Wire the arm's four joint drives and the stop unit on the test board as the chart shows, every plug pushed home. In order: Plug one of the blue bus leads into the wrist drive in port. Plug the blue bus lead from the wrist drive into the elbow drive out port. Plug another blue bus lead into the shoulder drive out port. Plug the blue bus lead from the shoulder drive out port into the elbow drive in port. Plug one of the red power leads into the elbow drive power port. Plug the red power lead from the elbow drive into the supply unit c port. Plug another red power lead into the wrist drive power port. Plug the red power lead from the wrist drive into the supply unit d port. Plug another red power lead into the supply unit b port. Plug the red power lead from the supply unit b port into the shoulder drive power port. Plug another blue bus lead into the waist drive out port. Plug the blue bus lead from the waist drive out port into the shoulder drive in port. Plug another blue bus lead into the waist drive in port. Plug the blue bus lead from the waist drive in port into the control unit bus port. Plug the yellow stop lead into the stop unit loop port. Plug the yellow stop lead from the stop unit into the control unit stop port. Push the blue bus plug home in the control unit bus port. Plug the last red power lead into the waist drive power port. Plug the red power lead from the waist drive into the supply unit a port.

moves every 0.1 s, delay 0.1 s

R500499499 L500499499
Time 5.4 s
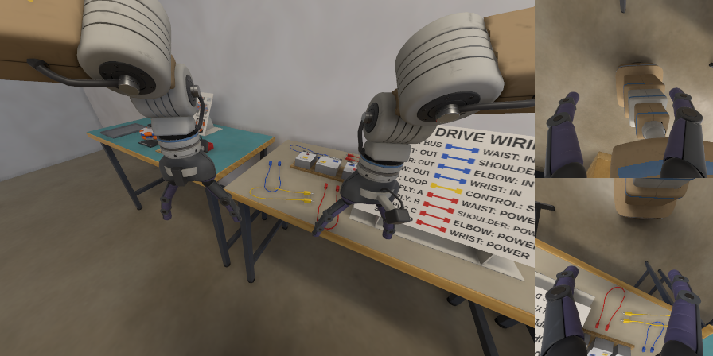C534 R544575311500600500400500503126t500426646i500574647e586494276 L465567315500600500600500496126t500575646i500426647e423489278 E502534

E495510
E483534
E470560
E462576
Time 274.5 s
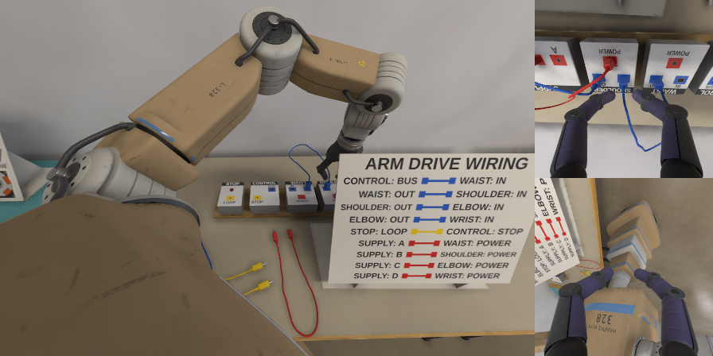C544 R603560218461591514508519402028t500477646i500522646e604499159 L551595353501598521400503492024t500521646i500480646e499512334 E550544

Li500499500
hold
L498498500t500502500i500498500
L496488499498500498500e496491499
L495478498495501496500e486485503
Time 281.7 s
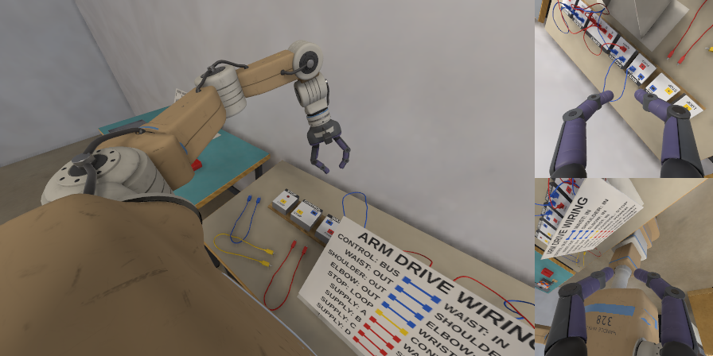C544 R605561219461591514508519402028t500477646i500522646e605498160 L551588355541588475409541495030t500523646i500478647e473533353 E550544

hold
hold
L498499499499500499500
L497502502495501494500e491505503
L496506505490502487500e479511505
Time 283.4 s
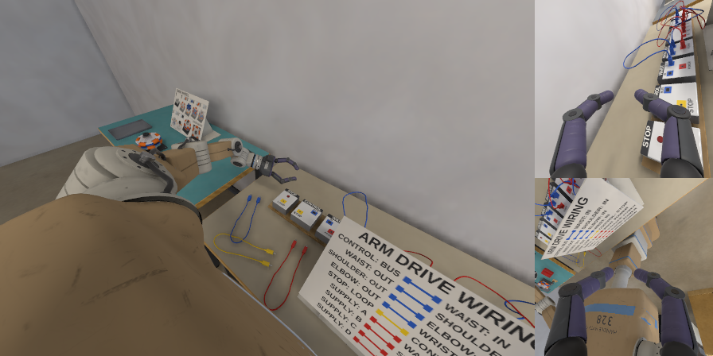C544 R605560219461591514508519402028t500477646i500522646e605498160 L528624388596526487476547415030t500523646i500477647e446575345 E550544

L465528507485468494500e463542452
L461525502488467494500
L455523499489464494500
L448522496490460493500
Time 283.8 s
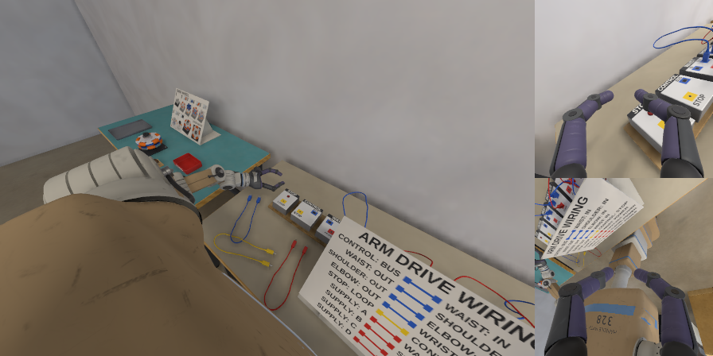C544 R605560219461591514508519402028t500477646i500522646e605498160 L512640394593520530526522406030t500523646i500477647e431592326 E550544

L447523494491458494500
L452523494491458496500
L459524493491460498500
L463524491492463499500
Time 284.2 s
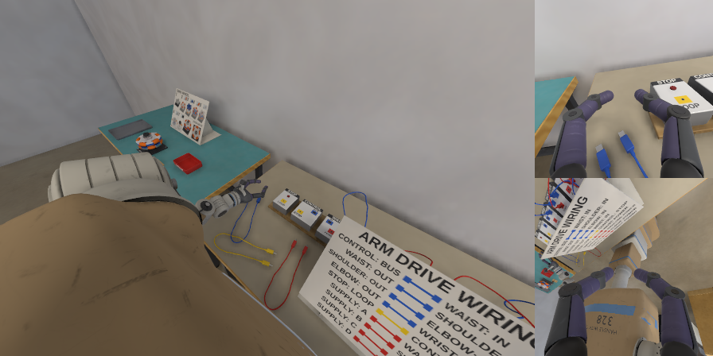C544 R605560220461591514508519402028t500477646i500522646e605498161 L490650394564521574575506434030t500523646i500477647e429606295 E550544

L470522492493471499500
L481520495496482499500
L489516498498490500500
L495507500
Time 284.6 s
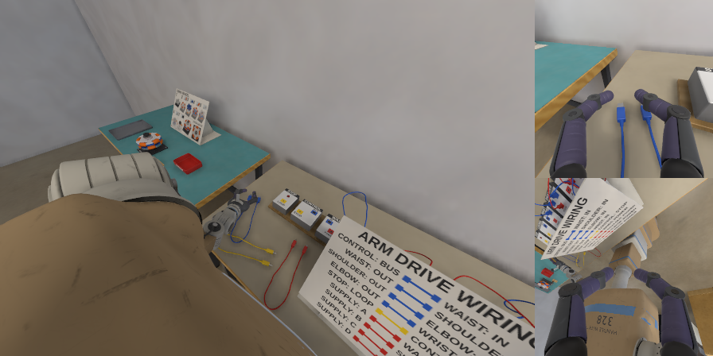C544 R605561220461591514508519402028t500477646i500522646e605498162 L476660392530529591595500469030t500523646i500477647e440611282 E550544

L498502499
hold
hold
hold
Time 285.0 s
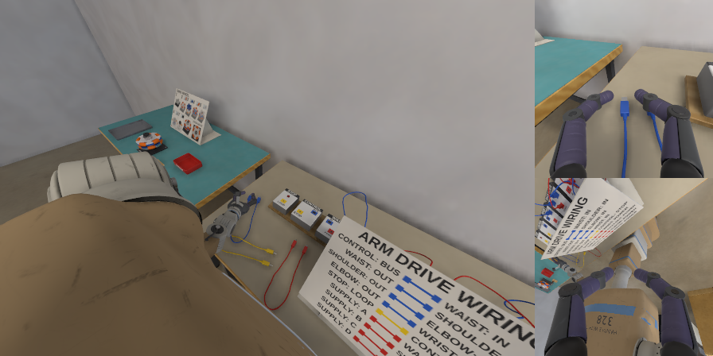C544 R605561220461591514508519402028t500477646i500522646e605498161 L475662392527529592596500472030t500523646i500477647e442611281 E550544

L500510502501499499500
L500521503
L500521503501499500500
L500516502501499500500
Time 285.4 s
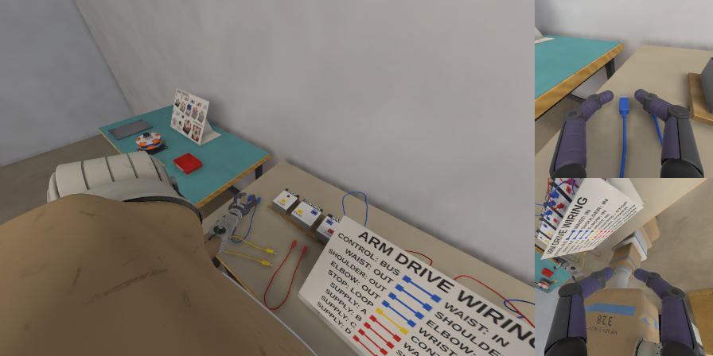C544 R605561220461591515508519402028t500477646i500522646e605498161 L476667392526528592596500473030t500523646i500477647e445611285 E550544

L499510502t500492498i500513496
L499506501t500496500i500505500
L499503500t500496501
Lt500498501i500501502
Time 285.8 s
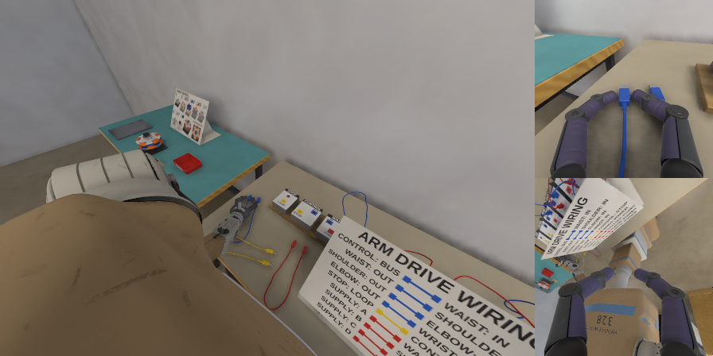C544 R605561220461591514508519402028t500477646i500522646e605498161 L476672393525527593597500474021t500520645i500482645e448611289 E550544

Lt500496501i500503501
L500499500t500495500i500504500
Lt500495500i500505500
Lt500494498i500509497
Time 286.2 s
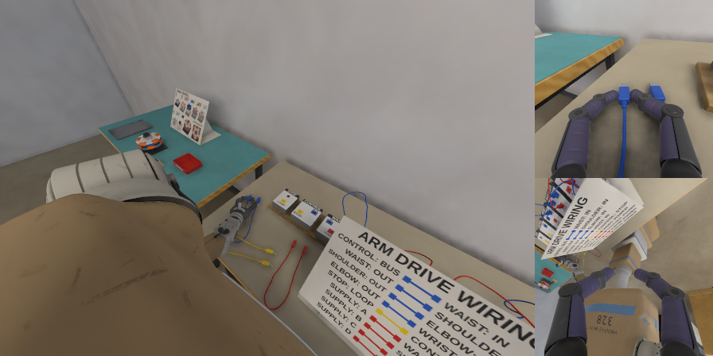C544 R605561220461591514508519402028t500477646i500522646e605498161 L476673393525528593597500474015t500516646i500485647e448611290 E550544

Lt500482491i500528485
Lt500471482i500542470
L499498499t500468479i500546465
L498492498t500468480
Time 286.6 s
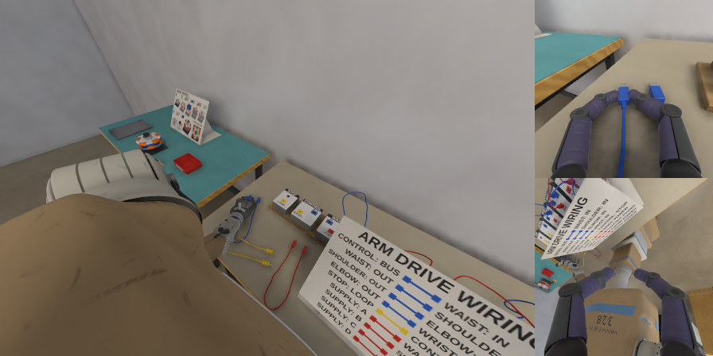C544 R605561220461591514508519402028t500477646i500522646e605498161 L476673393525528593597500474009t500513645i500487646e448611290 E550544

L498484496500501499500
L497473491501502498500
L496464487502505494500
L494456482504512486500
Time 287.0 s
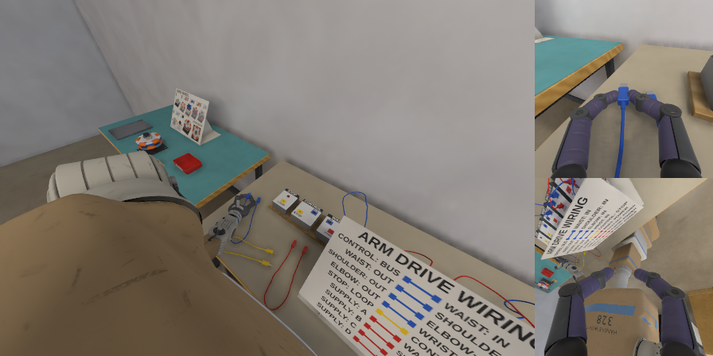C544 R605561220461591514508519402028t500477646i500522646e605498161 L475667391527527593596499473009t500512645i500487646e444611284 E550544

L494451477506521478500e448484490
L494450477504528475500
L495450478501532475500
L496448478498532476500
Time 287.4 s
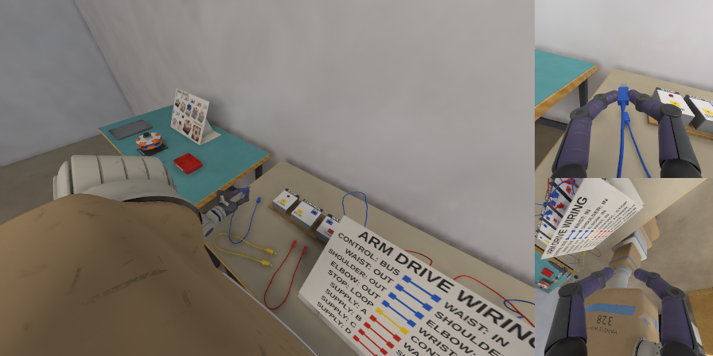C544 R605561220461591514508519402028t500477646i500522646e605498162 L474643382561509579578473443009t500512645i500487646e425605279 E550544

L497448477495530477500
L498448474495526479500
L497448471496521481500
L498448468498516484500
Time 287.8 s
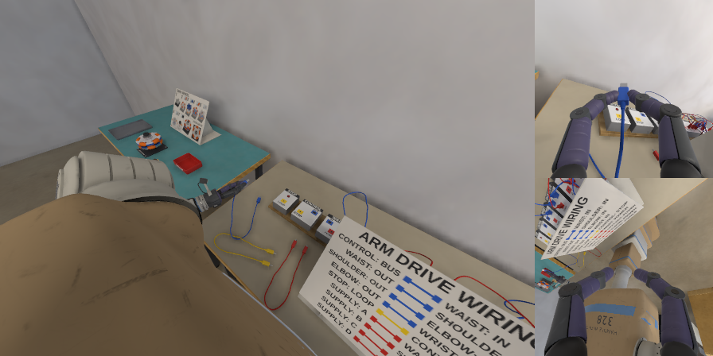C544 R606561220461591514508519402028t500477646i500522646e605498161 L474622370586489549538450422009t500512645i500487646e410595285 E550544

L498448466501512486500
L499449467504508487500
L499448468507506487500
L499446471512504488500
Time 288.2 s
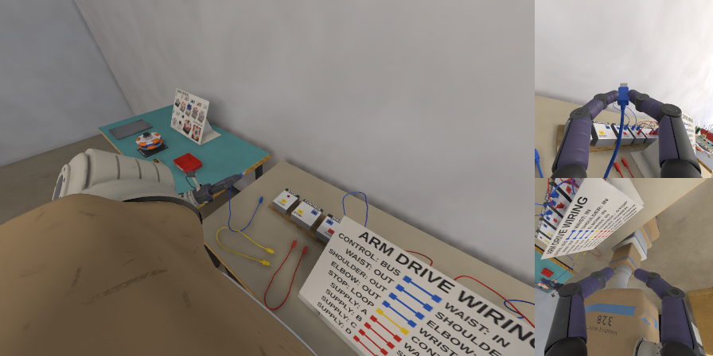C544 R606561220461591514508519402028t500477646i500522646e605498162 L474599356589472536516446417009t500512645i500487646e405591278 E550544

L500446474515503488500
L500445476518503488500e504501490
L500443478521503488500
L501443481524503489500
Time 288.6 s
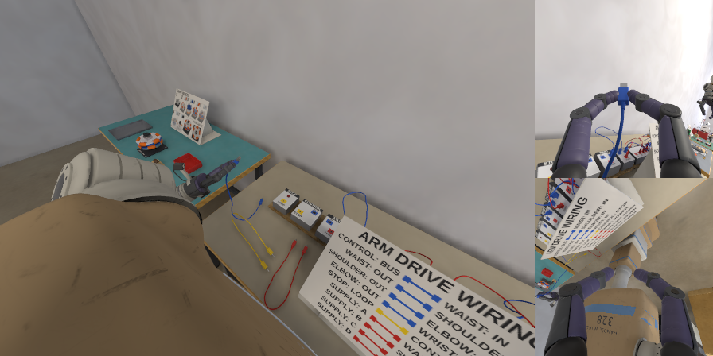C544 R606561220461591514508519402028t500477646i500522646e605498162 L474576345584451523505465406009t500512645i500487646e407591270 E550544

L502443484526503489500
L504442488528504489500
L505442492529504490500
L507448497525503493500
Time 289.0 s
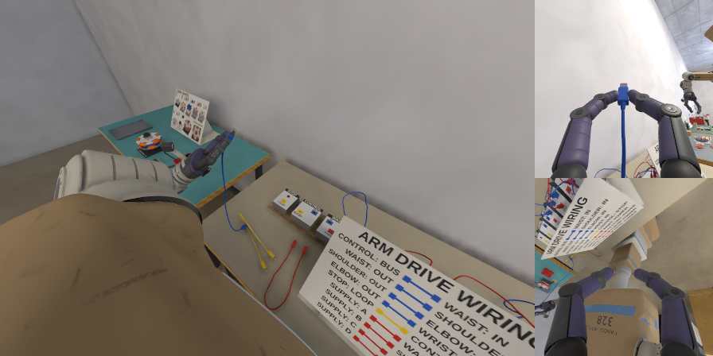C544 R606561220461591514508519402028t500477646i500522646e605498162 L476551338577436496498503400009t500512645i500487646e410595276 E550544

L508453500522502494500
L507464502516502496500
L505474502511501497500
L503485501506500498500
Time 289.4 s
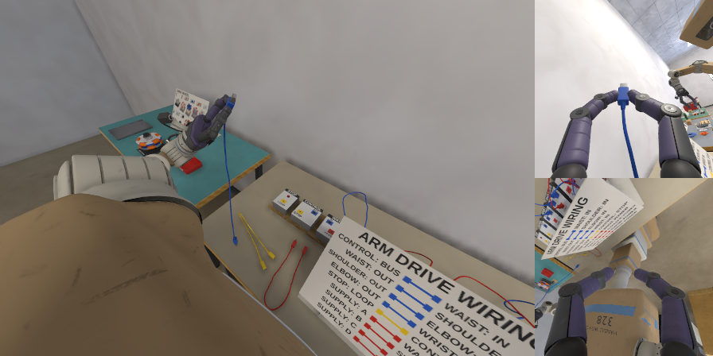C544 R605561220461591514508519402028t500477646i500522646e605498161 L479534338572436474495532405009t500512645i500487646e412597295 E550544

L500494499
hold
hold
L500499499
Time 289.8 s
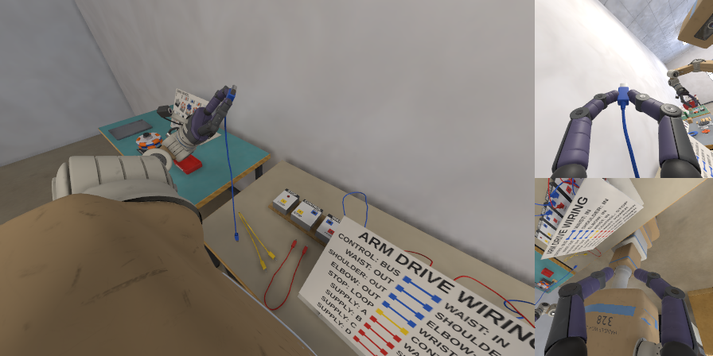C544 R605561220461591514508519402028t500477646i500522646e605498161 L480531338571436473496535406009t500512645i500487646e413596299 E550544

hold
hold
hold
hold
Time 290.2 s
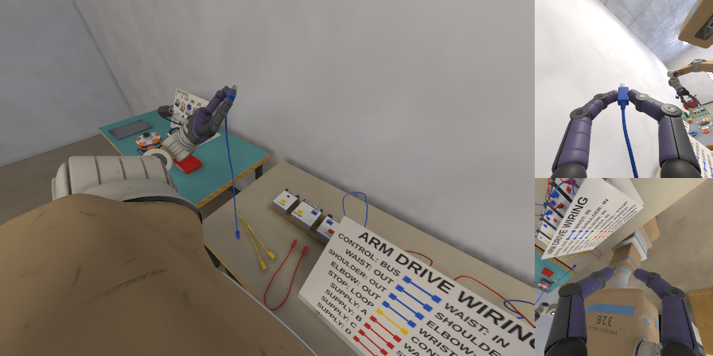C544 R605561220461591514508519402028t500477646i500522646e605498161 L480531338571436473496535406009t500512645i500487646e413596299 E550544

hold
hold
hold
hold
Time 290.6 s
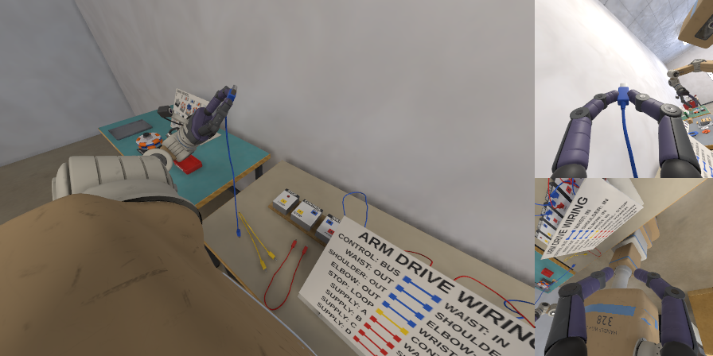C544 R605561220461591514508519402028t500477646i500522646e605498161 L480531338571436473496535406009t500512645i500487646e414596299 E550544

hold
hold
hold
hold
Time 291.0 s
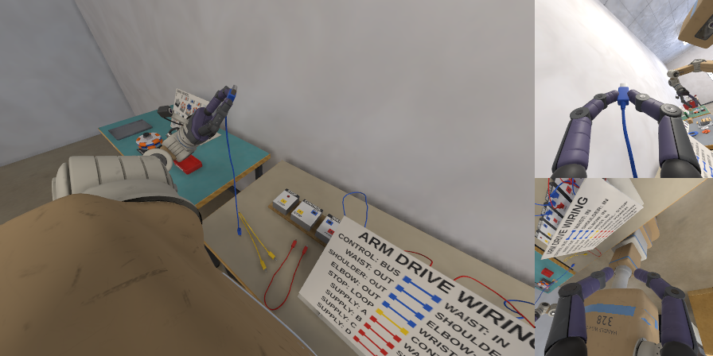C544 R605561220461591514508519402028t500477646i500522646e605498161 L480531338571436473496535406009t500512645i500487646e413596299 E550544

hold
Lt500470481i500546465
hold
hold
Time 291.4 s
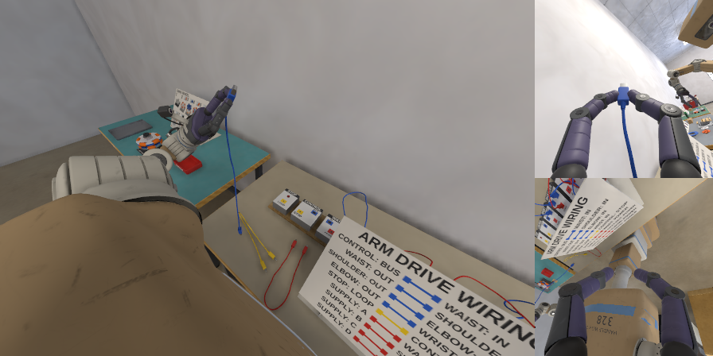C544 R605561220461591514508519402028t500477646i500522646e605498161 L480531338571436473496535406009t500512645i500487646e413596299 E550544

hold
hold
hold
hold
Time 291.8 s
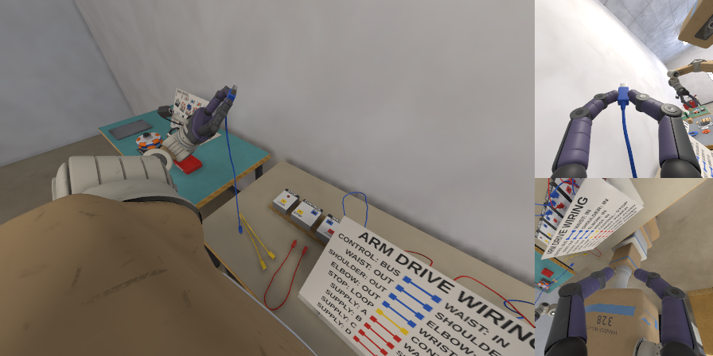C544 R605561220461591514508519402028t500477646i500522646e605498161 L480531338571436473496535406009t500512645i500487646e413596299 E550544

hold
hold
hold
hold
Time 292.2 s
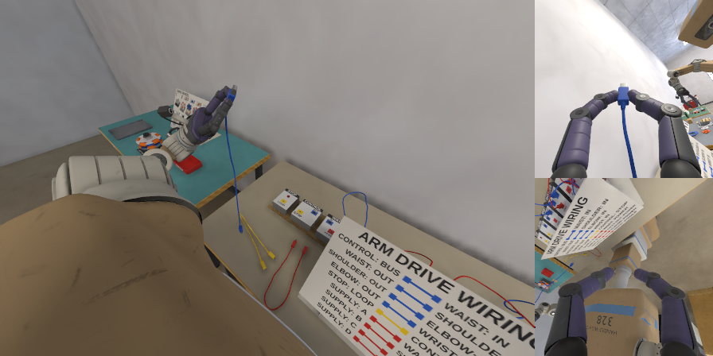C544 R605561220461591514508519402028t500477646i500522646e605498161 L480531338571436473496535406009t500512645i500487646e413596299 E550544

hold
hold
hold
hold
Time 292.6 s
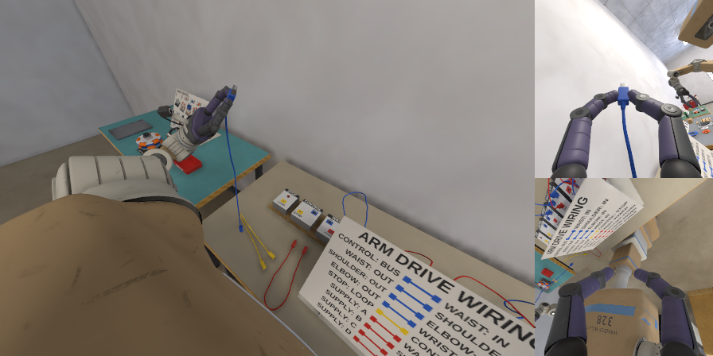C544 R605561220461591514508519402028t500477646i500522646e605498161 L480531338571436473496535406009t500512645i500487646e413596299 E550544

hold
hold
hold
hold
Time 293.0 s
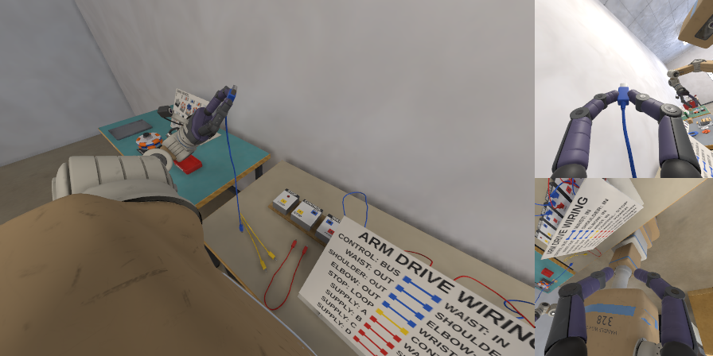C544 R605561220461591514508519402028t500477646i500522646e605498161 L480531338571436473496535406009t500512645i500487646e413596299 E550544

hold
hold
hold
hold
hold
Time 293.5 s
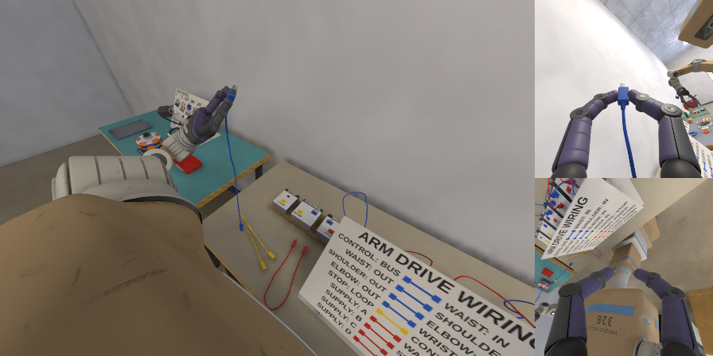C544 R605561220461591514508519402028t500477646i500522646e605498161 L480531338571436473496535406009t500512645i500487646e413596299 E550544

hold
hold
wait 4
L506491505502501500500
L514483513503502501500
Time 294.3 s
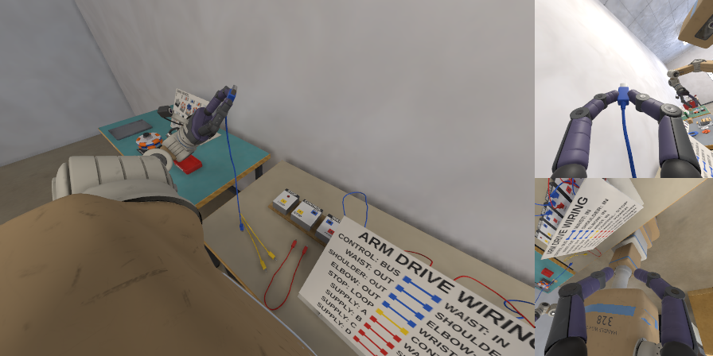C544 R605561220461591514508519402028t500477646i500522646e605498161 L480531338571436473496535406009t500512645i500487646e413596299 E550544

L523480524502503502500
L529481532500503502500
L534484539497503503500
L536489543494502505500
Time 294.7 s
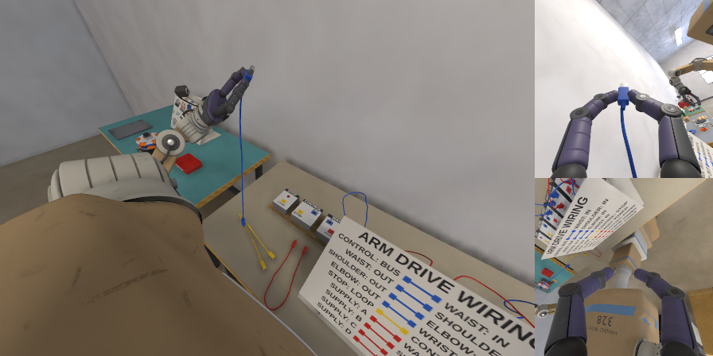C544 R606561220461591514508519402028t500477646i500522646e605498161 L488525346571438468491538408009t500512645i500487646e418591317 E550544

L538493546492500507500
L538496546491498508500
L538498547491496509500
L538500548491495511500
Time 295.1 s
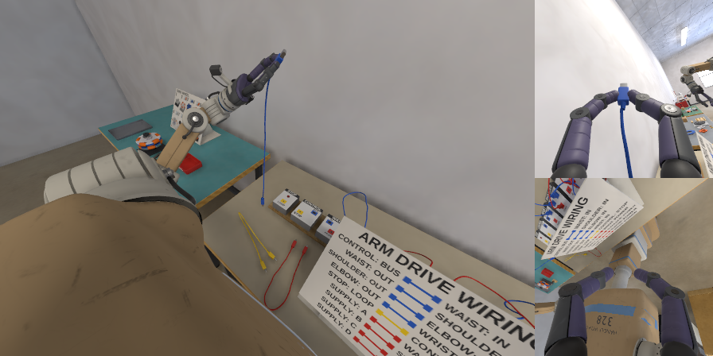C544 R605561219462591514508519402028t500477646i500522646e605498161 L506521368576441471486528405009t500512645i500487646e426581334 E550544

L538501548491493512500
L537503547491492513500
L537505545492490514500
L538506546492489515500
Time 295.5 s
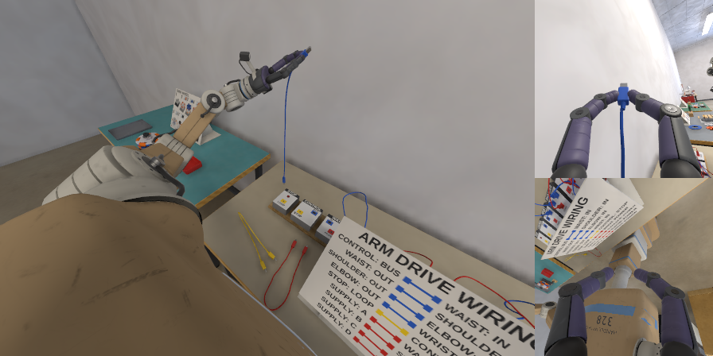C544 R605561219462591514508519402028t500477646i500522646e605498160 L522523389586451484489514402009t500512645i500487646e435569346 E550544

L538509543494488516500
L540513541497486519500
L539522534501485523500t500470482i500546464
L537530526504486527500
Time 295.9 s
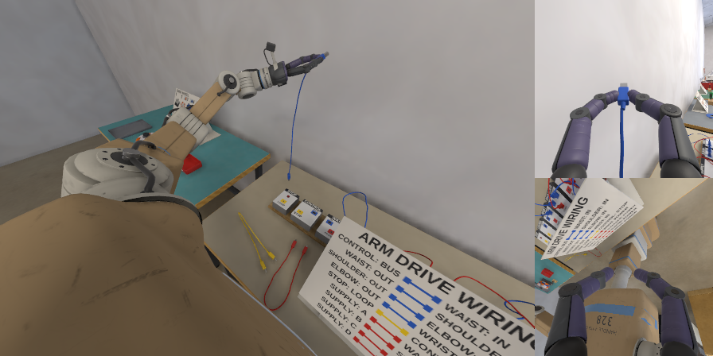C544 R605561219462591514508519402028t500477646i500522646e605498160 L539528410596472502504505400009t500512645i500487646e447554353 E550544

L532540513508490531500
L526548500510495534500
L520551488512500534500
L515551479513506533500
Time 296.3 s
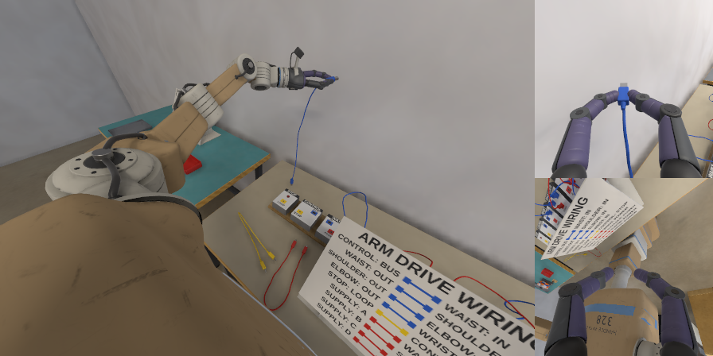C544 R605561219462591514508519402028t500477646i500522646e605498160 L553547418598513515512520403009t500512645i500487646e458542355 E550544

L510551471513511532500
L508548466512515529500
L507547462512518526500e529488493
L506546459513521525500e528490493
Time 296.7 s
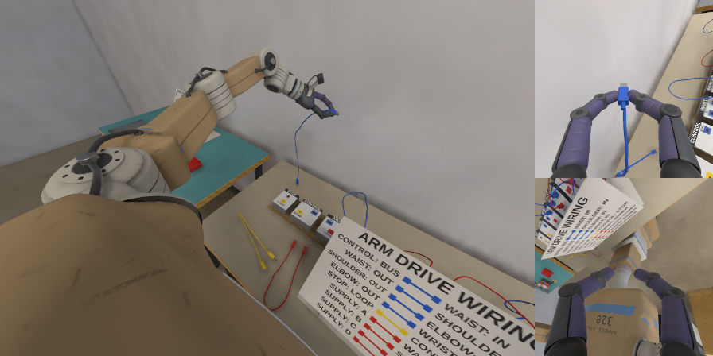C544 R605561219462591514508519402028t500477646i500522646e605498160 L558570407585553508485538409009t500512645i500487646e468535354 E550544

L504544458514524523500
L504543456516527522500
L503543458518528520500
L503543458520531519500
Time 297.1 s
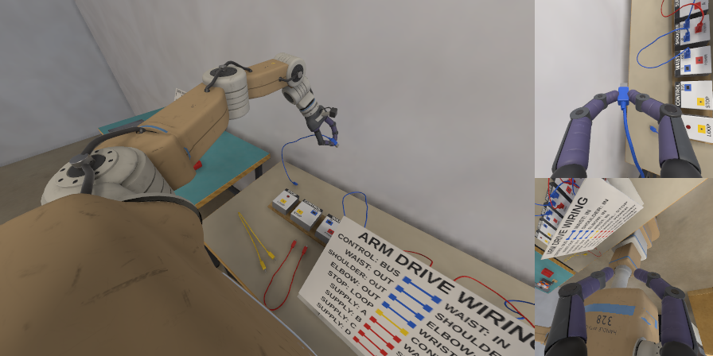C544 R605560219461591514508519402028t500477646i500522646e604498160 L560591390562578497442544431009t500512645i500487646e477533352 E550544

L503540461521531517500
L503539462521531516500
L502539463521532515500
L502540463521533514500
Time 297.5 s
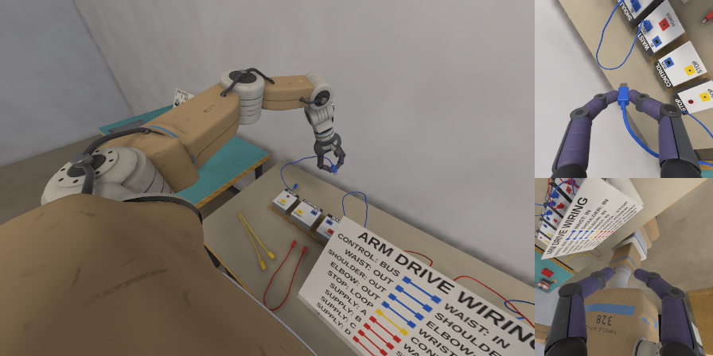C544 R605561219461591514508519402028t500477646i500522646e604498160 L561607376542591499412540474009t500512645i500487646e486534349 E550544

L503540463520533513500
L503540463519533511500e528510483
L502539467516530509500
L502535473512524507500
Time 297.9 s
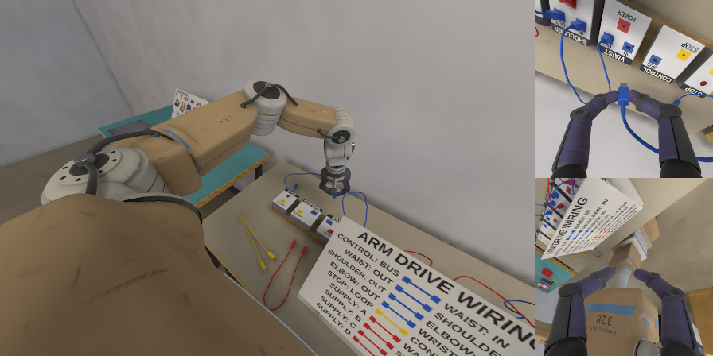C544 R605561219461591514508519402028t500477646i500522646e604498160 L562626361525596512407520530009t500512645i500487646e496538343 E550544

L500530482508516504500
L499523491504508502500
L498513497502503501500
hold
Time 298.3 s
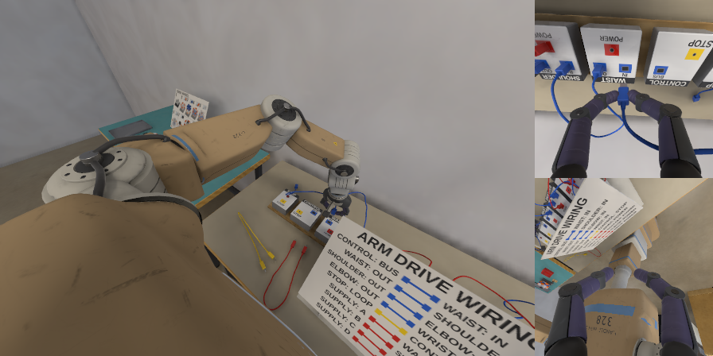C544 R605561219461591514508519402028t500477646i500522646e604498160 L563642351521596521420504560009t500512645i500487646e502545338 E550544

L498498500500500499500
hold
hold
hold
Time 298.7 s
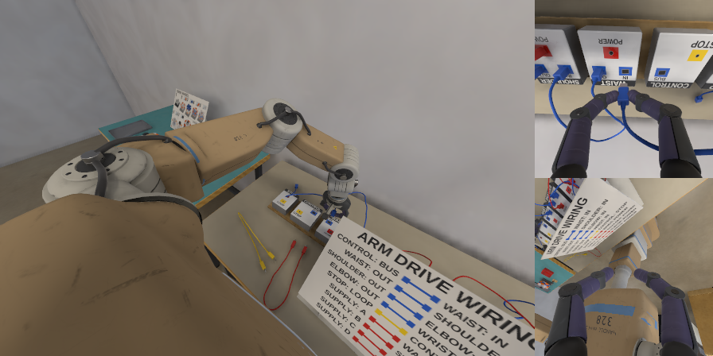C544 R605561219461591514508519402028t500477646i500522646e604498160 L563643351521595521421504561009t500512645i500487646e502546338 E550544

hold
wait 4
L497507500
L497516500
L497517500
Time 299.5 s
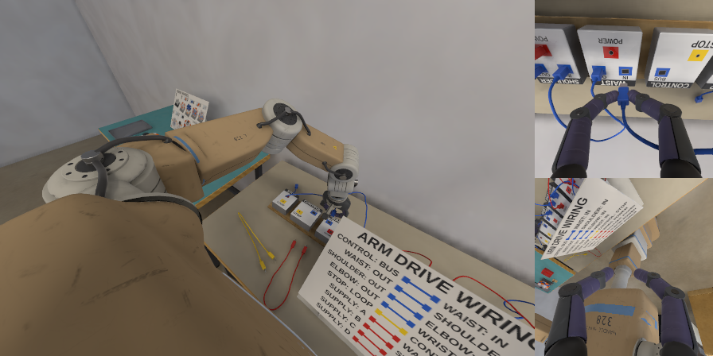C544 R605561219461591514508519402028t500477646i500522646e604498160 L563645351521595521421504561009t500512645i500487646e502547338 E550544

L497512500501500500500
L497509499
L498507499
L499506499
